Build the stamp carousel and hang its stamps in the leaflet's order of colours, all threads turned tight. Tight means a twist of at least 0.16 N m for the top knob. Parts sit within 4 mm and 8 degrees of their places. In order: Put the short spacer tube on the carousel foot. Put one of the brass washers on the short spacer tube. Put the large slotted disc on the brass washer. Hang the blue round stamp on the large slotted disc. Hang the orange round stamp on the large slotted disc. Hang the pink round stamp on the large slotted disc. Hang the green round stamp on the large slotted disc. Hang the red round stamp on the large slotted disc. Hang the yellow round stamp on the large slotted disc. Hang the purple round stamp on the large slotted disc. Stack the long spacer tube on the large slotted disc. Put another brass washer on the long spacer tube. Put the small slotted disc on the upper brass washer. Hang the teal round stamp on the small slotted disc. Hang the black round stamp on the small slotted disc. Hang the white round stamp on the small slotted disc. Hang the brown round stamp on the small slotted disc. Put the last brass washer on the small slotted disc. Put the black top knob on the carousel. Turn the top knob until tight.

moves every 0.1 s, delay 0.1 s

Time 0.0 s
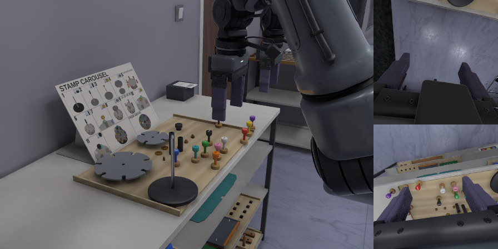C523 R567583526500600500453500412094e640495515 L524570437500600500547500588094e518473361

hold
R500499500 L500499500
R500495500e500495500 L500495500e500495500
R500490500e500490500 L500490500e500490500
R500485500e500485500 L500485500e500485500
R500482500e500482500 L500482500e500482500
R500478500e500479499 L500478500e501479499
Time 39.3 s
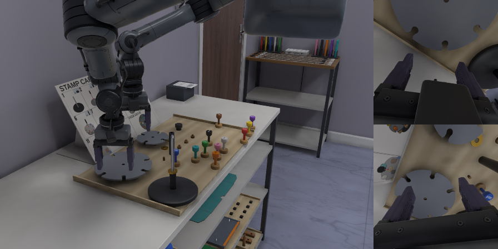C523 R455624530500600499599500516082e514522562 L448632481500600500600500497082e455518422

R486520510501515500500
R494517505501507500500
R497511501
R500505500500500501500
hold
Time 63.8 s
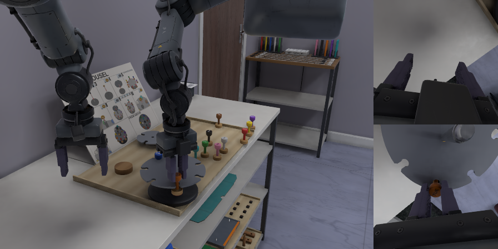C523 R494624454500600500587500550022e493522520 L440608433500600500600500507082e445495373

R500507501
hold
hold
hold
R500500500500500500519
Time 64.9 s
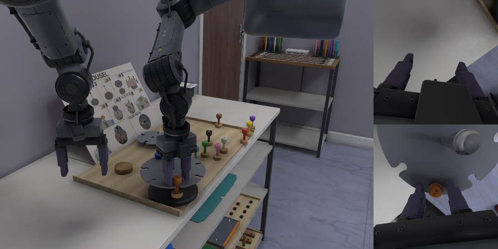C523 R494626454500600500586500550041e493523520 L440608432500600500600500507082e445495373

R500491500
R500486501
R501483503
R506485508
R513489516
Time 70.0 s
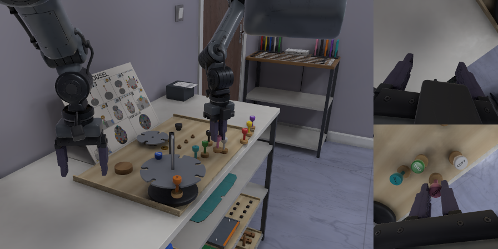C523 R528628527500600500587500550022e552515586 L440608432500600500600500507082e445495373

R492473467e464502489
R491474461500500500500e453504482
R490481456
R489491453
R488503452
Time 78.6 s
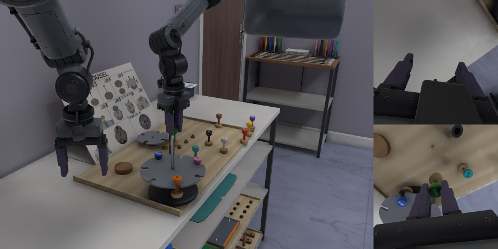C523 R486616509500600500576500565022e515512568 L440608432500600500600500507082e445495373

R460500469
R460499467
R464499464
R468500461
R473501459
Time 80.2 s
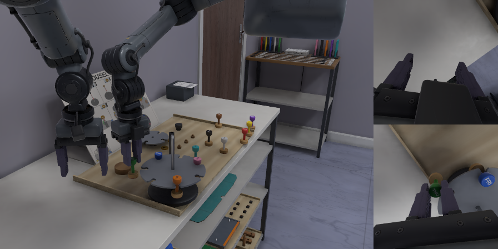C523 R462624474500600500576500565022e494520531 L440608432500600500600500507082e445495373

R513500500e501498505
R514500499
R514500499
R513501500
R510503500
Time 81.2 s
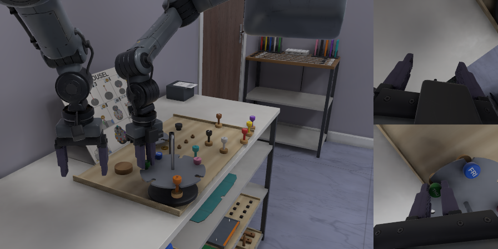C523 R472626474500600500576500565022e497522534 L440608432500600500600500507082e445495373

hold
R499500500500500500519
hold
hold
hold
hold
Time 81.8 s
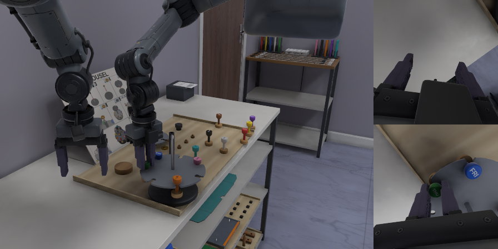C523 R471626474500600500576500565029e497522534 L440608432500600500600500507082e445495373

hold
R500499500
R500494500
R500488500
R502484501
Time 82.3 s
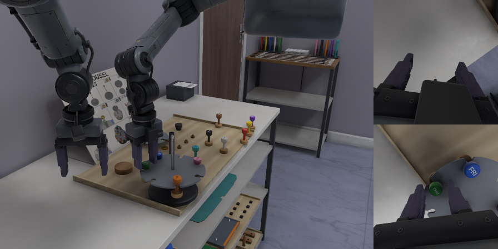C523 R471625474500600500576500565041e496521535 L440608432500600500600500507082e445495373

R505484505
R512487513
R521490522500501499500
R530495530500502499500
R535499535500502500500
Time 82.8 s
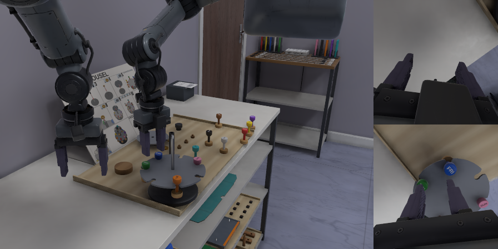C523 R478617481500600500577500564041e498518543 L440608432500600500600500507082e445495373

R537501538500502500500e525495539
R538500538500503500500
R537500538
R538500538500502499500
R537500538500502499500
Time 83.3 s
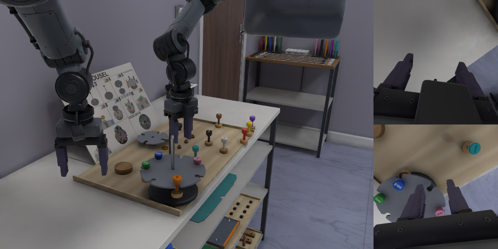C523 R499617502500600500580500561041e513515565 L440608432500600500600500507082e445495373

R537500538500502500500
R537500538501502500500e544489531
R538500538500502499500e548486528
R537500537500502500500
R537500538500503500500
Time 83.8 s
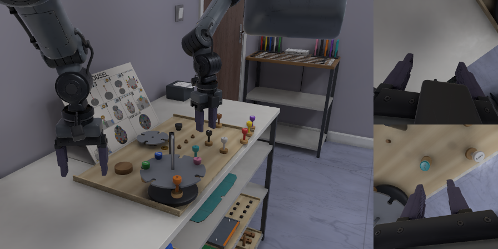C523 R519617523500600500582500557041e538510583 L440608432500600500600500507082e445495373

R538501538
R537501538500502500500
R537500537500502500500
R538501537500502500500
R537506537500502500500
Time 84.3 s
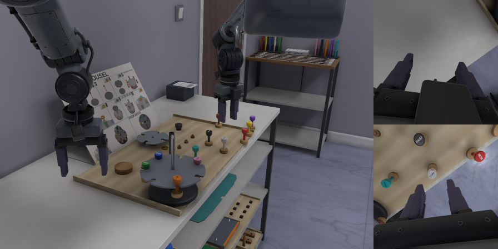C523 R540617544500600500584500554041e573501591 L440608432500600500600500507082e445495373

R535512536500502500500
R530517531500502500500
R525519526
R515517516500501501500
R506514507
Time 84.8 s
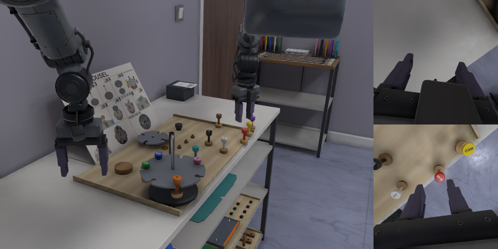C523 R557626561500600500586500551041e594495588 L440608433500600500600500507082e445495373

R501508501
hold
R500500500
hold
R500501500
R500504500
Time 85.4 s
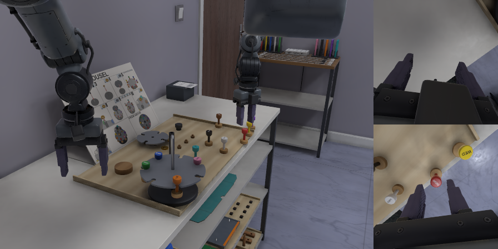C523 R557628562500600500586500551041e592496589 L440608432500600500600500507082e445495373

R500509500
R500514500
R500518500
R500516501e491512500
R500511500e495508500
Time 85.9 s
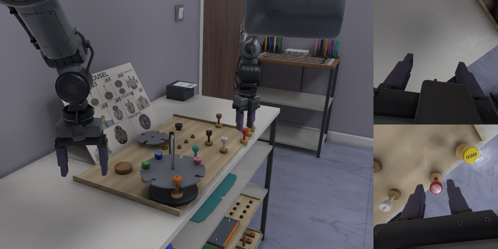C523 R557635562500600500586500551041e587500589 L440608432500600500600500507082e445495373

R501505499e497504500
Re499501500
hold
hold
R500500500500500499460
hold
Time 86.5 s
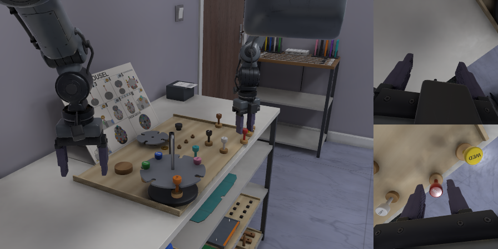C523 R557637562500600500586500551041e586502589 L440608432500600500600500507082e445495373

hold
hold
hold
hold
hold
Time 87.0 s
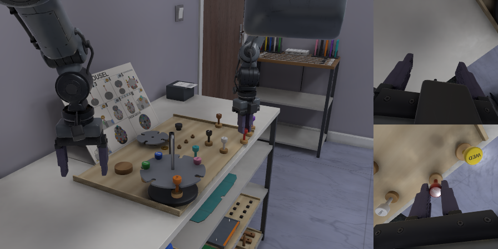C523 R557637562501600500586499551022e586502589 L440608432500600500600500507082e445495373

hold
R500493500
R500485500
R500472501
R499462498
R495463487
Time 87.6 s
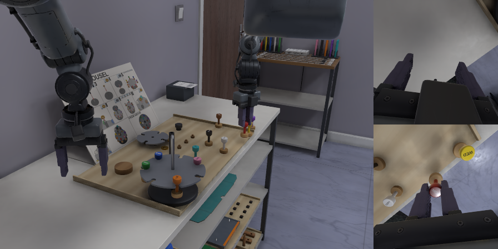C523 R557625561501600500586500551022e594495588 L440608433500600500600500507082e445495373

R490470474
R484480461
R481489453500500500500
R480496449
R480500449
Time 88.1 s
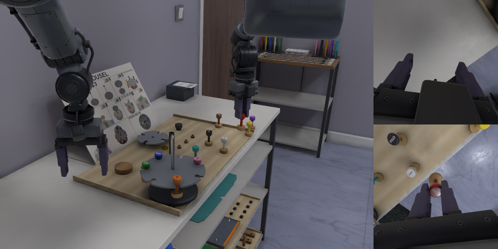C523 R549616543500600500586500551022e590497589 L440608432500600500600500507082e445495373

R480500449
R480500449e430536491
R480501449
R479500449
R480500448
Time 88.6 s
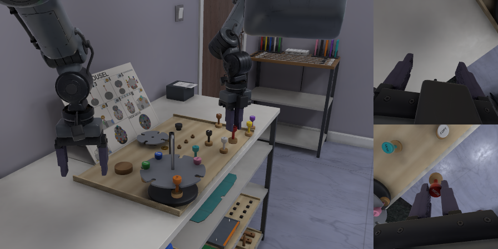C523 R538616515500600500586500551022e556516586 L440608433500600500600500507082e445495373

R480500448e423526452
R480500448e419510444
R479500449e422497438
R479500450e437493436
R480500449e450491436
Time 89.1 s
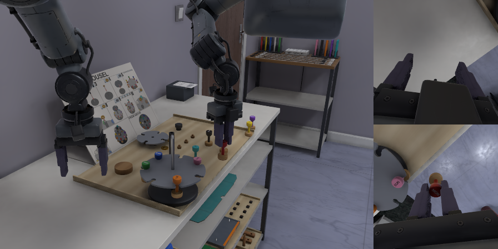C523 R527616487500600500586500551022e514526559 L440608432500600500600500507082e445495373

R480500449500500500500e458487437
R481501451e469489442
R485507460e485499457
R489514471
R494517485
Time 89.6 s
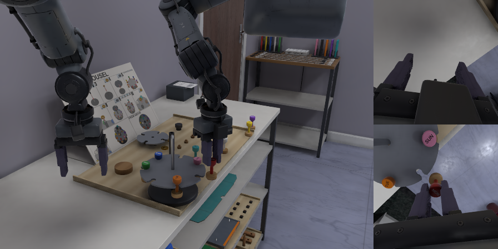C523 R518618462500600501586500551022e494522528 L440608432500600500600500507082e445495373

R498515496
R500508500
hold
R500500500
hold
R499500501
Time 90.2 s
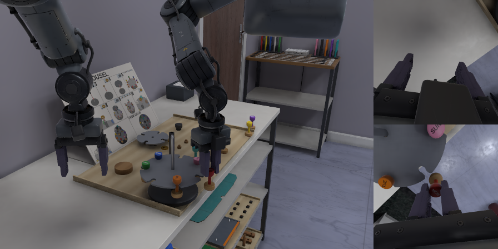C523 R517623459500600500586500551022e496526524 L440608432500600500600500507082e445495373

R496500503
R492499505
R489499507
R487500507
R487500507
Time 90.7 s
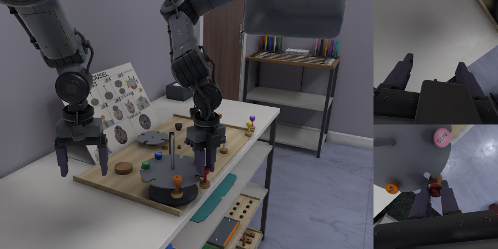C523 R512623462500600500586500551022e495524528 L440608433500600500600500507082e445495373

R488501507
R491503505
R494505503
R498506501
R500506500
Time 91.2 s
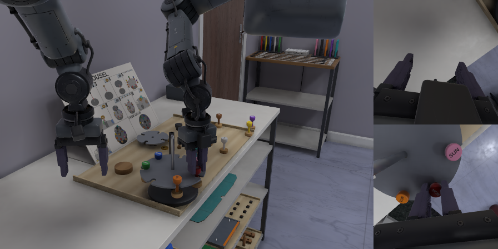C523 R508625464500600500586500551022e496523530 L440608432500600500600500507082e445495373

hold
R500501500
hold
hold
R500500500500500500519
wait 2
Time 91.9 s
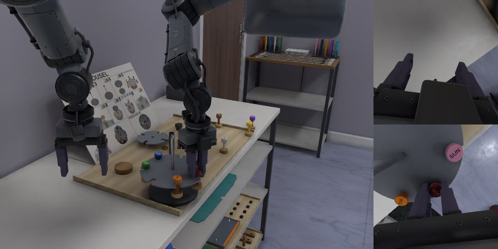C523 R508626464500600500586500551022e496524530 L440608432500600500600500507082e445495373

hold
hold
hold
R500496500
R500490500
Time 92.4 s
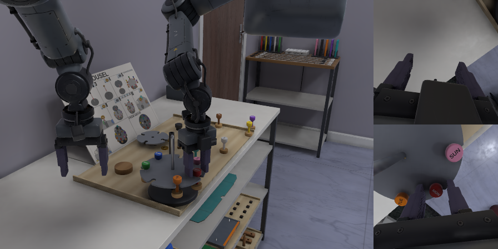C523 R508626464500600500586500551041e496524530 L440608432500600500600500507082e445495373

R500485502
R501484504
R506485512e498488511
R512489524
R518493537
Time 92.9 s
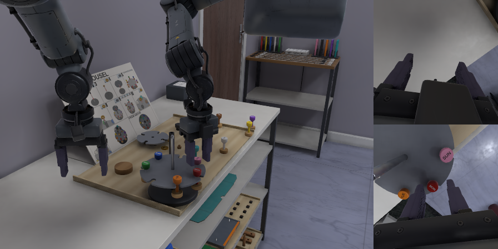C523 R511618470500600500586500551041e496518536 L440608432500600500600500507082e445495373

R523498545
R525500548
R525500549
R524500549e543496554
R524500549e559500558
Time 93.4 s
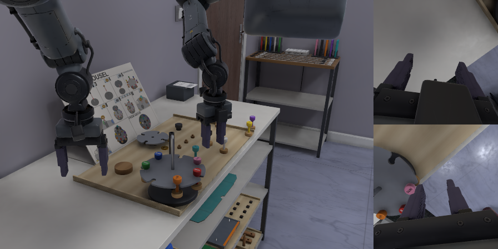C523 R522617493500600500586500551041e506515557 L440608432500600500600500507082e445495373

R526501549e575502557
R526501550e581495550
R525501549e585487542
R524500549e585480532
R525500550
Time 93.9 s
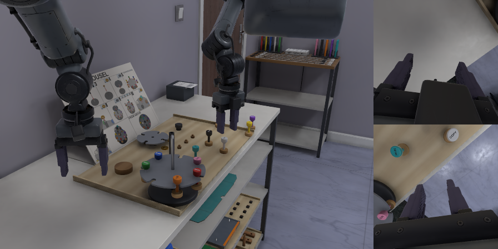C523 R537617523500600500586500551041e555510588 L440608432500600500600500507082e445495373

R525500550
R524500550
R524500550
R524500549
R524501549
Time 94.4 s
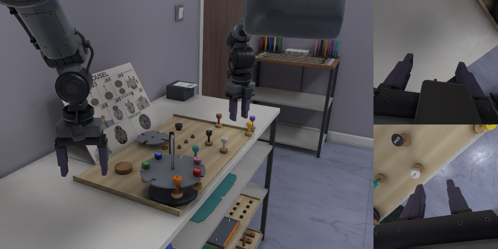C523 R549617548500600500586500550041e586498590 L440608432500600500600500507082e445495373

R524504549
R524509548
R522515544
R519519539
R514520528
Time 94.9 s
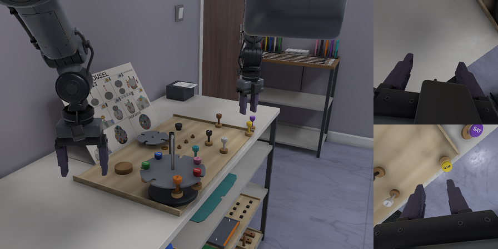C523 R562622574500600500586500551041e603490585 L440608432500600500600500507082e445495373

R507517514
R502512504
hold
R500501500
hold
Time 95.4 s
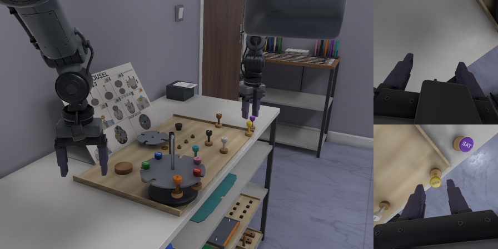C523 R565629580500600500586500551041e599492587 L440608432500600500600500507082e445495373

hold
R499504500
R499509500
R500514500
R500517501
R499515501
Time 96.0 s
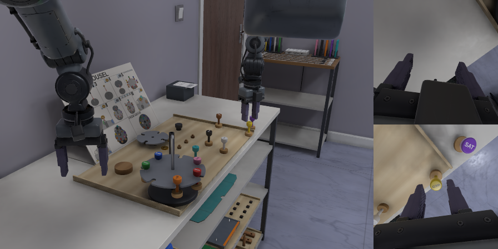C523 R564632580500600500586500551041e596494588 L440608432500600500600500507082e445495373

R500511500 L500500500
R501506499
hold
hold
hold
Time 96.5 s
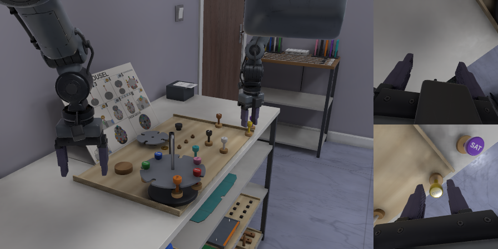C523 R564637580500600500586500551041e592498589 L440608432500600500600500507082e445495373

R500500501499500500460
hold
hold
hold
hold
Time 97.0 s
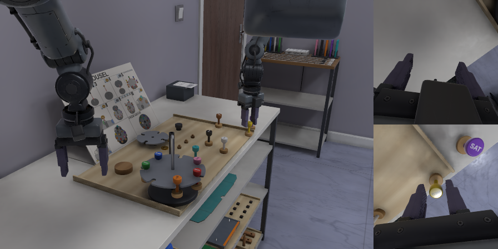C523 R564637580500600499586500551023e592498589 L440608432500600500600500507082e445495373

hold
hold
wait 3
R500493500
R500484500
R501471500
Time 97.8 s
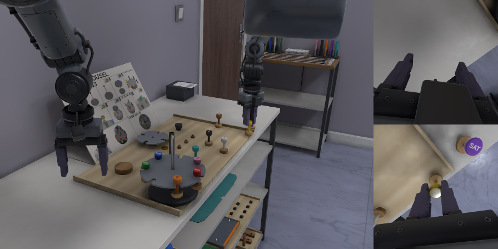C523 R564634580500600499586500551022e595495588 L440608432500600500600500507082e445495373

R500460499
R499452498
R496450496500500500500
R488457486
R480468475
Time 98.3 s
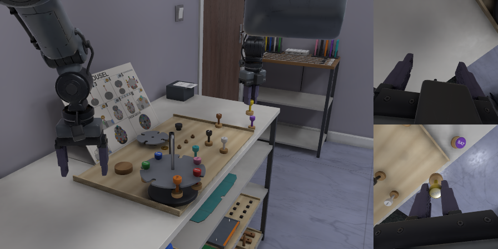C523 R562610577500600500586500550022e611483581 L440609433500600500600500507082e445495373

R471483466
R466494461
R464498458
R464499458
R464500459
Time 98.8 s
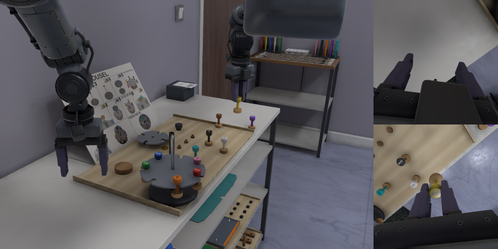C523 R546605558500600500586500551022e601489586 L440608432500600500600500507082e445495373

R464500459
R464500459
R464500458e432525501
R465500459
R465500460
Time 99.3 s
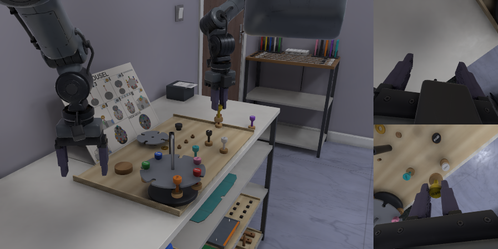C523 R527605535500600500586500551022e570503591 L440608432500600500600500507082e445495373

R465500459
R464500458e431512476
R465500458e428498471
R465499459e432492466
R465499459e440491463
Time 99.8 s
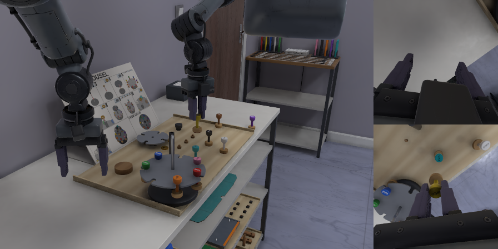C523 R505605510500600500586500551022e525509576 L440608432500600500600500507082e445495373

R465500458e448494460
R465500458e456498459
R465499458e460494457
R467499457e464493455
R469499456e469495454
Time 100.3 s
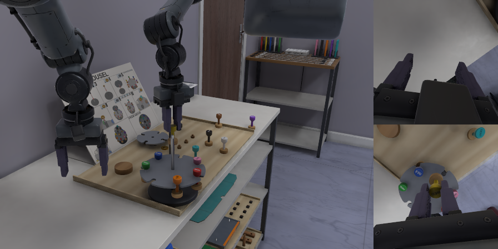C523 R488605489500600500586500551022e504507558 L440608432500600500600500507082e445495373

R472500454
R474500452
R478500450
R481502451
R484511457e493515455
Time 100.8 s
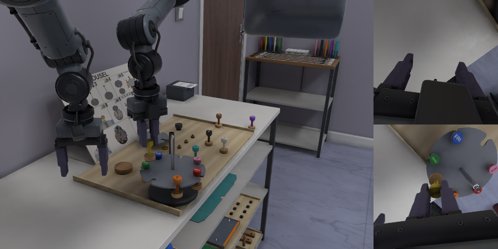C523 R473605460500600500586500551022e489508526 L440608432500600500600500507082e445495373

R489522466
R497533481
R501538494500500501500
R503531502
R503520503
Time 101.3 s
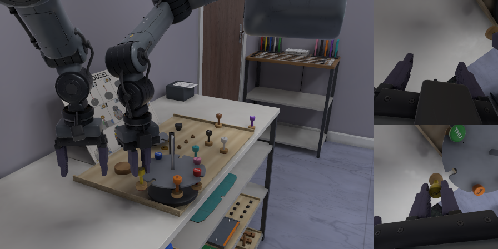C523 R471621451500600500586500550022e491519514 L440608432500600500600500507082e445495373

R501509503
R500502501
hold
hold
R504499504
R507499508
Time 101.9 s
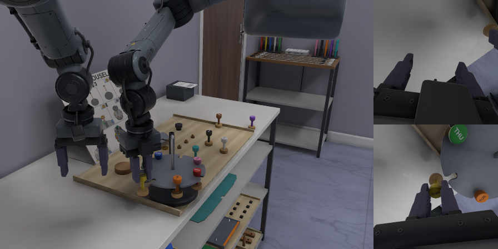C523 R471623452500600500586500551022e491520514 L440608432500600500600500507082e445495373

R509500510
R509500510
R509500511
R509500511
R507503508
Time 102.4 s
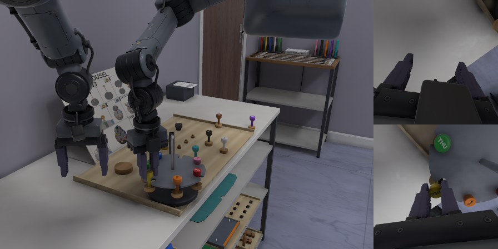C523 R476623457500600500586501551022e492520520 L440608432500600500600500507082e445495373

R504505504
R502506502
R500506501
R500504500
hold
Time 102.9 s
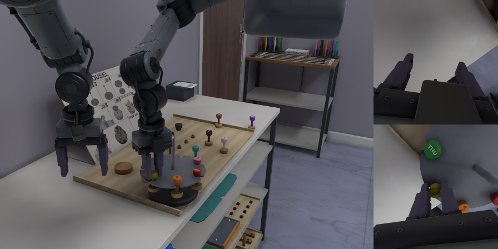C523 R478626459500600500586500550022e493522522 L440608432500600500600500507082e445495373

hold
R500500500
R500500500500500500519
hold
hold
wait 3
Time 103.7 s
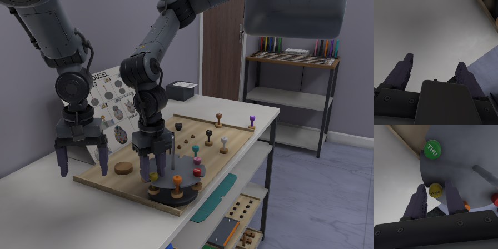C523 R478626459500600500586500550041e493522522 L440608432500600500600500507082e445495373

R500499500
R500494500
R500487500
R499481502
R499479505e496485507
